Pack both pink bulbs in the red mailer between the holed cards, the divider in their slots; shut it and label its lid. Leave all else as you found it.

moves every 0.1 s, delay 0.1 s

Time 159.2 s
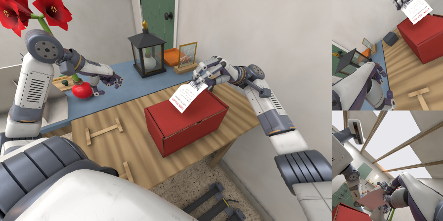C548 R525559335410534474466406493000t515541624i521552626m504554625r488549621l473549609e585585275 L444582351500600501421501438025t516481607i517425607m506457574r490460566l479461559e386592297 E532547

R501507501e502499499
R501515502e501501499
R502522502501500498500t503509497m500497498e499503499
R502524502503500497500e498503500
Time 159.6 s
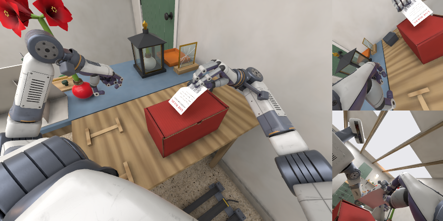C548 R526563335410535475466406493000t515541624i521552626m504554625r488549621l473549609e585585275 L444582351500600501421501438025t516481607i517425607m506457574r490460566l479461559e386593297 E532547

R502521502504500494500e501497501
R502515502505500491500
R503510502506500489500
R503510502506500489500
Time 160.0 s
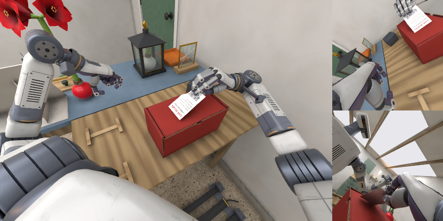C548 R527571336414545477457411487000t515541624i521552626m504553624r488549621l473549609e586584275 L444582351500600501421501438025t516481607i517425607m506457574r490460566l479461559e386593297 E532547

R503510502506500489500
R503510501506500490500
R502508501505500491500
R502507501504500492500
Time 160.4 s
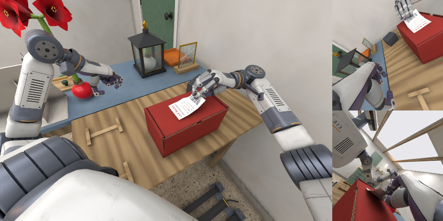C548 R528576337421559481444419480000t515541624i521552626m504553624r488549621l473549609e587580276 L444582351500600501421501438025t516481607i517425607m506457574r490460566l479461559e386592297 E532547

hold
hold
R500501500
hold
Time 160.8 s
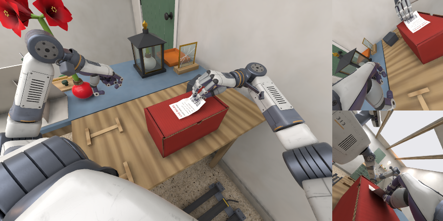C548 R529577337425563483440423478000t515541624i521552626m504553624r488549621l473549609e588578276 L444582351500600501421501438025t516481607i517425607m506457574r490460566l479461559e386593297 E532547

hold
hold
hold
R499501500
hold
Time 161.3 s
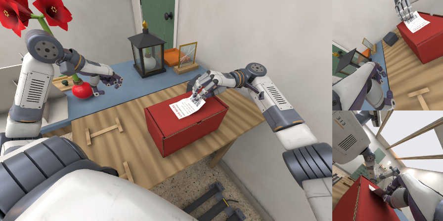C548 R529577337425563483440423478000t515541624i521552626m504553624r488549621l473549609e588579276 L444582351500600501421501438025t516481607i517425607m506457574r490460566l479461559e386593297 E532547

hold
hold
R498499499502500496500t501504499i500496499m500499500
R497499499504500492500t499500500i500499500m500499500
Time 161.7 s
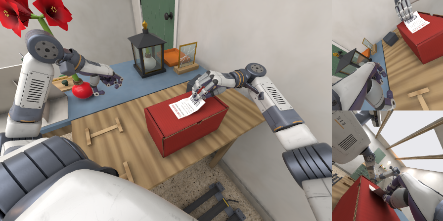C548 R528577337425564483440423478000t515541624i521552626m504553624r488549621l473549609e588579276 L444582351500600501421501438025t516481607i517425607m506457574r490460566l479461559e386593297 E532547

R496498498506500490500t500498500i500502500m500502500r500502500l500502500
R495498498506500489500t500496500i500507501m500505500r500505500l500504500
R495497498506501488500t500489500i500515499m500512500r500512500l500513500
R495497498506501488500t500475499i500525499m500517501r500522501l500525500
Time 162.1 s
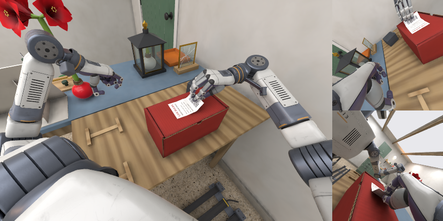C548 R527577336435575488429435472002t515538624i521553626m504556624r488552621l473552609e590575276 L444582351500600501421501438025t516481607i517425607m506457574r490460566l479461559e386593297 E532547

R495497497507500489500t500463498i500529498m500527501r500531501l499529501e507486500
R495498497507500489500t501465496i500521499l500520500e507484501
R496498498507500488500t500473496l501511499
R495500498506500488500t501485497l501507499
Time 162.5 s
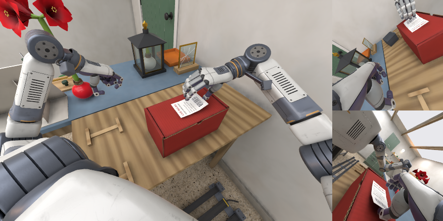C548 R525577336449586496419451467067t516502622i521584625m504584625r488583622l472582610e593570276 L444582351500600501421501438025t516481607i517425607m506457574r490460566l479461559e386593297 E532547

R495500498506500489500t499491498
R495500498506500489500t501500500
R495501497506500489500t502504501
R495501497506500488500t501508501
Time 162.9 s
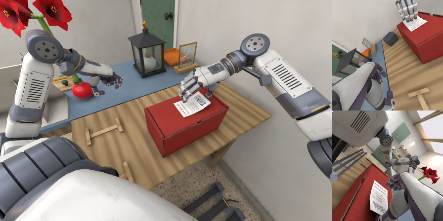C548 R524577335464593504413468464078t516492620i521585625m504585625r488585622l473588609e594564276 L444582351500600501421501438025t516481607i517425607m506457574r490460566l479461559e386593297 E532547

R495502498507500488500t500507501
R495502498507500489500t498503501
R495503498506500489500t498503500
R495503498506500488500t498503500
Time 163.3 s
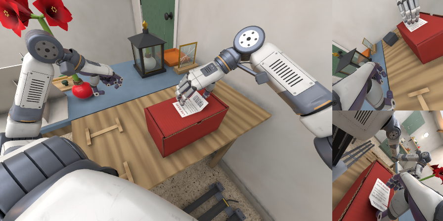C548 R522578334480597513409486462071t517499622i521585625m504585625r488585622l473588609e594560277 L444582351500600501421501438025t516481607i517425607m506457574r490460566l479461559e386593297 E532547

R494503498507500488500t498504500
R494504498507500489500t497503501
R495504498506500490500t497503501e498487502
R495505498504500491500t497503500e497487502
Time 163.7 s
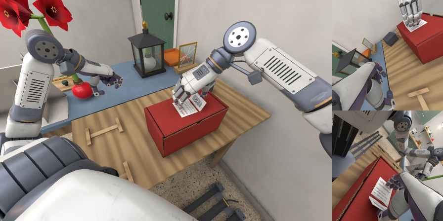C548 R521579334497597522408506462069t515502622i521585625m504585625r488585622l473588609e593554277 L444582351500600501421501438025t516481607i517425607m506457574r490460566l479461559e386593298 E532547

R496504499502500495500t498503500
Rt499504500
R500502501500499500500
Rt499503500
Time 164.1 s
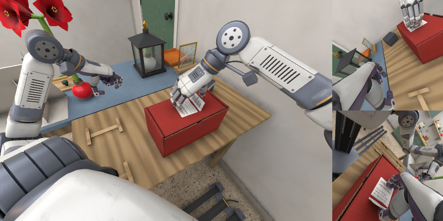C548 R520580334504597526408513462065t514505623i521585625m504585625r488585622l473588609e593551278 L444582351500600501421501438025t516481607i517425607m506457574r490460566l479461559e386593297 E532547

Rt500503500
Rt499503501
R500502501t500503501
hold
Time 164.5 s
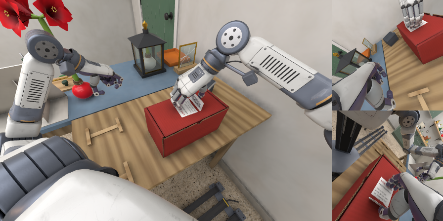C548 R520580334504597526409514462062t514508623i521585625m504585625r488585622l473588609e593551278 L444582351500600501421501438025t516481607i517425607m506457574r490460566l479461559e386593297 E532547

Rt500503500
hold
Rt500502501
R502502502t500501501
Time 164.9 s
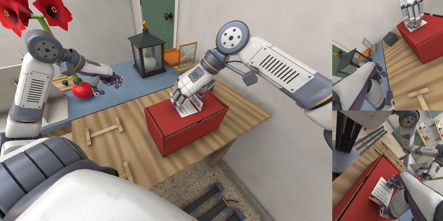C548 R520580334504597526409514462060t514511623i521585625m504585625r488585622l473588609e593551278 L444582351500600501421501438025t516481607i517425607m506457574r490460566l479461559e386593297 E532547

R507502504t500500501
R512502507t501499501
R516501509
R518501510t500498500
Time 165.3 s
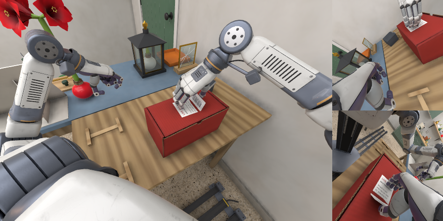C548 R523580335503597525409513462061t515511624i520587625m504585625r488585622l473588609e593551277 L445582351500600501421501438025t516481607i517425607m506457574r490460566l479461559e386593297 E532547

R518500510i501498501
R518500510t500498500
R517500510t500499500
R516500509
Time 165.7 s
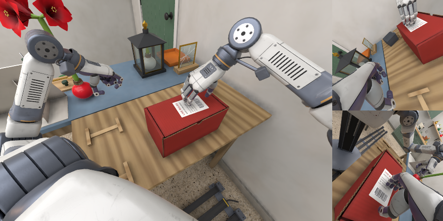C548 R531580339503597525409513462062t515509624i521586626m504585625r488585622l473588609e594551277 L444582351500600501421501438025t516481607i517425607m506457574r490460566l479461559e386593297 E532547

R514500507
Ri500499499
R498500499
R490501495
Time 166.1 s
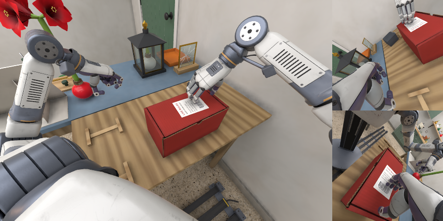C548 R535580341503597525409513462061t515509624i521584625m504585625r488585622l473588609e595551276 L444582351500600501421501438025t516481607i517425607m506457574r490460566l479461559e386592297 E532547

R485502492i500501500
R483502491
R483503492
R483504492i500503500
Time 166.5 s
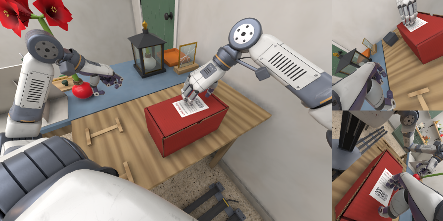C548 R529580338503597525409513462060t515509624i521582625m504585625r488585622l473588609e594552277 L444582351500600501421501438025t516481607i517425607m506457574r490460566l479461559e386593297 E532547

R482504491i500505501
R482504491i500507501
R482504491
R484505492i501509500
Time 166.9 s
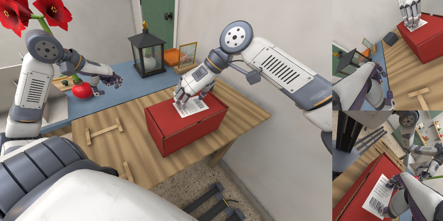C548 R522580335503597525409513462059t515509624i520580626m504585625r488585622l473588609e593553278 L444582351500600501421501438025t516481607i517425607m506457574r490460566l479461559e386593297 E532547

R486505493i501510500
R490505495i501512500
R494505498i501513500
Ri501513500
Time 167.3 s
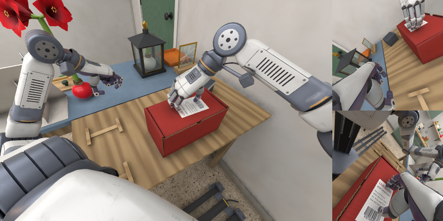C548 R518580332503597525408513462060t515509624i520581625m504585625r488585622l473588609e592553278 L444582351500600501421501438025t516481607i517425607m506457574r490460566l479461559e386593297 E532547

Ri502514499
Ri502514499
R499500501500500500500t500495500i502518498m500505500r500506500l500504499
R499497500t500486500i502524497m500514500r500515500l500511496
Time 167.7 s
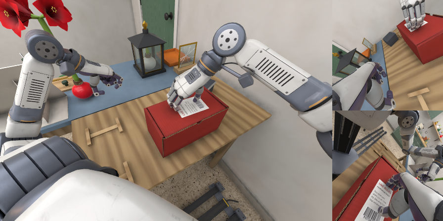C548 R517580333502597525408512462062t515508624i521586625m504586625r488585622l473588609e591553279 L444582351500600501421501438025t516481607i517425607m506457574r490460566l479461559e386593297 E532547

R498492499500500499500i501521496r500512500l500511496
R499481496i499503501r500508500
R498470493i498493503
R497467486i499490503
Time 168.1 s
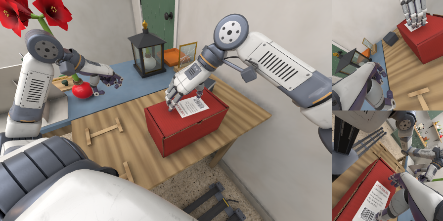C548 R517575331503597525409513462094t515495624i522608623m504599625r488599622l473598606e591551279 L444582351500600501421501438025t516481607i517425607m506457574r490460566l479461559e386592297 E532547

R495468479
R495470475i500498500e507481494
R494470473
R494473474
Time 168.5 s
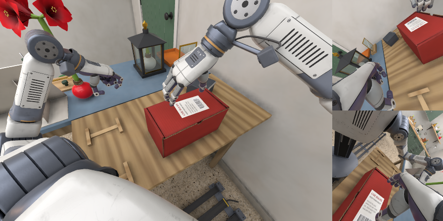C548 R515562323503597525409513462090t515494624i521599625m504599625r488600622l473598606e592544278 L444582351500600501421501438025t516481607i517425607m506457574r490460566l479461559e386593297 E532547

R495476476
R496481482
R497487487
hold
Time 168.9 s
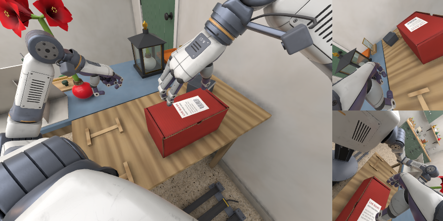C548 R513553314503597525409513462090t515494624i521599625m504599625r488600622l473598606e593538276 L444582351500600501421501438025t516481607i517425607m506457574r490460566l479461559e386593297 E532547

R500498498
hold
hold
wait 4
R503505506499501499500
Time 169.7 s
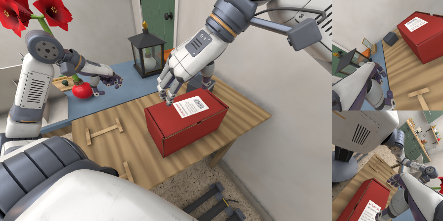C548 R513551313503597525409513462090t515494624i521599625m504599625r488600622l473598606e593537276 L444582351500600501421501438025t516481607i517425607m506457574r490460566l479461559e386593297 E532547

R506510512496501498500
R509518522493501497500
R512525529491501496500
R514531534489501494500e483500509
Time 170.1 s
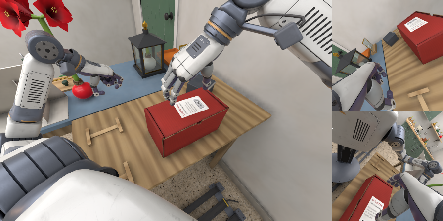C548 R516557319506598518408513462090t515494624i521599625m504599625r488600622l473598606e592539277 L444582351500600501421501438025t516481607i517425607m506457574r490460566l479461559e386593297 E532547

R516532536488501494500e480491509
R515531534489501494500e477486508
R513530529491501495500e476491509
R509527521494501497500e481495507
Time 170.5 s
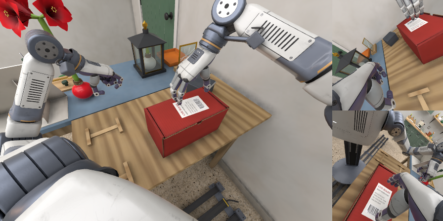C548 R522570332514599501409514461090t515494624i521599625m504599625r488600622l473598606e584537281 L444582351500600501421501438025t516481607i517425607m506457574r490460566l479461559e386592297 E532547

R505523513497500498500e488497504
R503519505e496502503
R501516502e501506501
R501510500
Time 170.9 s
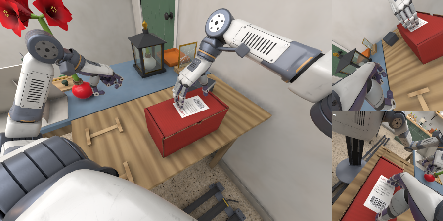C548 R524579337517599497409514460090t515494624i521599625m504599625r488600622l473598606e578536283 L444582351500600501421501438025t516481607i517425607m506457574r490460566l479461559e386593297 E532547

hold
hold
hold
R500503501m500501501
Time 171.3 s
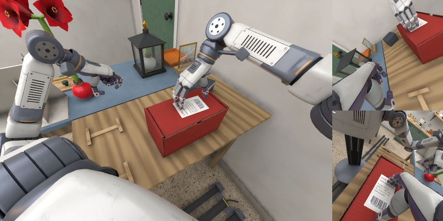C548 R524580337515599497409513460090t515494624i521599625m504599624r488600622l473598606e579537283 L444582351500600501421501438025t516481607i517425607m506457574r490460566l479461559e386593297 E532547

hold
R500502501m500501502
hold
R503502502
R509502504
R516502507
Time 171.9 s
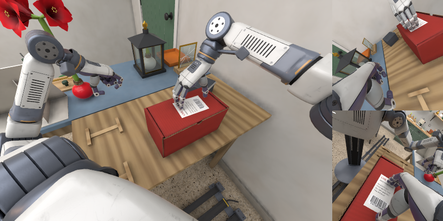C548 R525579337515599497409513460090t515494624i521599625m504600626r488600622l473598606e579537283 L444582351500600501421501438025t516481607i517425607m506457574r490460566l479461559e386593297 E532547

R521501509
R523500510m499496500
R523500510m499495500
R522499510
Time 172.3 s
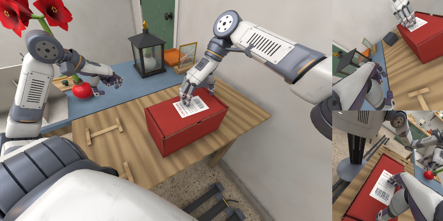C548 R532579340516599497409513460091t515494624i521599625m504602626r488600622l473598606e579538283 L444582351500600501421501438025t516481607i517425607m506457574r490460566l479461559e386593297 E532547

R521499509m500497500
R520499505500500499500m500499500
R520501499m501501500
R516500492
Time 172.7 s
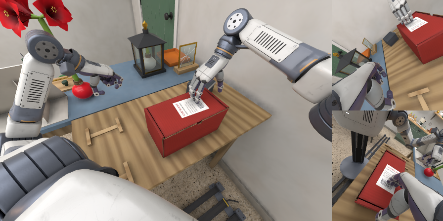C548 R541579343517599497409514460089t515494624i521599625m504598626r488600622l473598606e580538283 L444582351500600501421501438025t516481607i517425607m506457574r490460566l479461559e386593297 E532547

R507501484
R496501482
R486502485
R481502489
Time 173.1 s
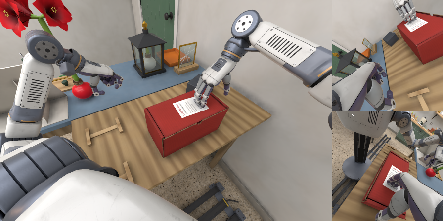C548 R544579338517599497409514460090t515494624i521599625m504599626r488600622l473598606e587539280 L444582351500600501421501438025t516481607i517425607m506457574r490460566l479461559e386593297 E532547

R478503491
R478503491
R478504491m499506500
R479504491m499507500
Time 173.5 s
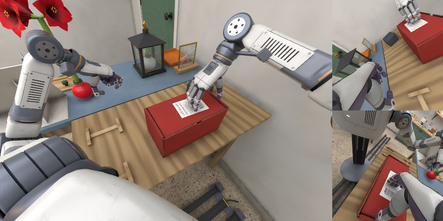C548 R536580334517599497409514461087t515494624i521599625m505594625r488600622l473598606e588540280 L444582351500600501421501438025t516481607i517425607m506457574r490460566l479461559e386593297 E532547

R481504492m499509500
R486504495m499510500
Rm499511500
Rm500511500
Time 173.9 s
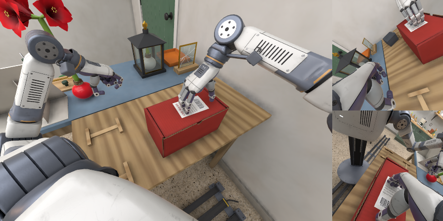C548 R529580331516599497409514461088t515494624i521599625m504595625r488600622l473598606e587540280 L444582351500600501421501438025t516481607i517425607m506457574r490460566l479461559e386593297 E532547

R499504500m500511500
Rm500511500
R500500501500500500500m500511500
R499497500500500499500m500511499
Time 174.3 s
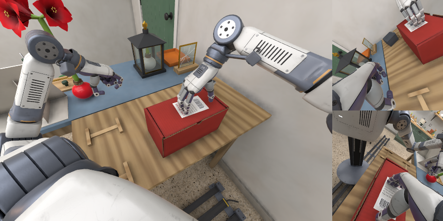C548 R528580331516599497409513461089t515494624i521599625m504598625r488600622l473598606e587540280 L444582351500600501421501438025t516481607i517425607m506457574r490460566l479461559e386593297 E532547

R499492500e497487499
R498481497m500497500e496477498
R498470493500500499500m500493501e498476496
R495467486m500492501e502479493
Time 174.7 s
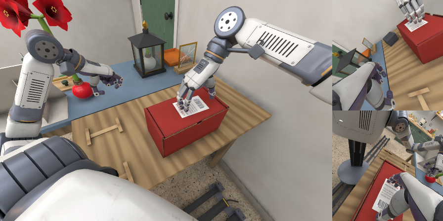C548 R528574330517599497409514461093t515495624i521599625m504606625r488600622l473598605e586536279 L444582351500600501421501438025t516481607i517425607m506457574r490460566l479461559e386593297 E532547

R493467480
R492469475
R492471473
R492473474
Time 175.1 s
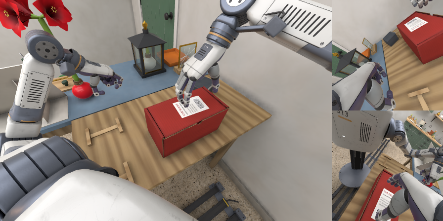C548 R525561321517598497409515461090t515495624i521599625m504599625r488600622l473598605e588528276 L444582351500600501421501438025t516481607i517425607m506457574r490460566l479461559e386593297 E532547

R492475477e505484490
R494481482
R496487488
R499494494
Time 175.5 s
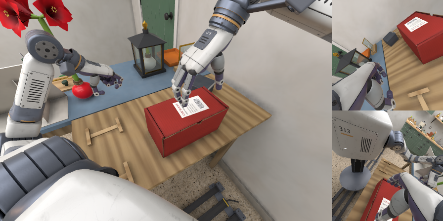C548 R522552313517598497409515461090t515495624i521599625m504599625r488600622l473598605e590521273 L444582351500600501421501438025t516481607i517425607m506457574r490460566l479461559e386593297 E532547

hold
hold
hold
hold
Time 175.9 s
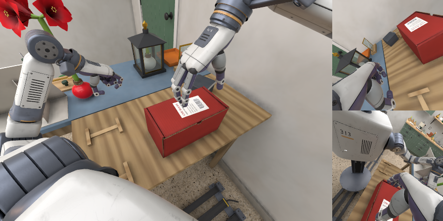C548 R522551312517598497409515461090t515495624i521599625m504599625r488600622l473598605e590521272 L444582351500600501421501438025t516481607i517425607m506457574r490460566l479461559e386593297 E532547

hold
hold
hold
hold
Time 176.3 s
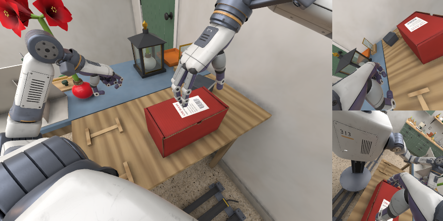C548 R522551312517598497409514461090t515495624i521599625m504599625r488600622l473598605e590521272 L444582351500600501421501438025t516481607i517425607m506457574r490460566l479461559e386593297 E532547

hold
hold
hold
hold
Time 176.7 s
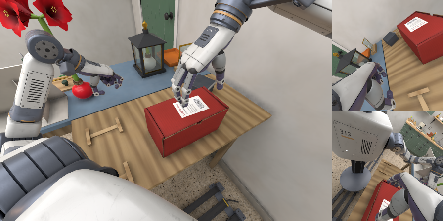C548 R522551312517598497409514461090t515495624i521599625m504599625r488600622l473598605e590521272 L444582351500600501421501438025t516481607i517425607m506457574r490460566l479461559e386593297 E532547

done
